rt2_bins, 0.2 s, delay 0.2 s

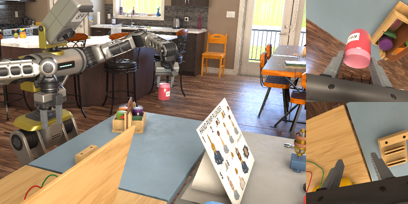R 350 -310 197, 1 0 -100, -4 100 0, 58. L 455 328 236, -28 35 -89, -78 -63 0, 54. Base. Camera 1266 -1117 629, -50 82 -28, 85 52 2

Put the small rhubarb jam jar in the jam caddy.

0 128 128 128 128 128 128 119 115 118 138 129 128 157 162 128 128 128
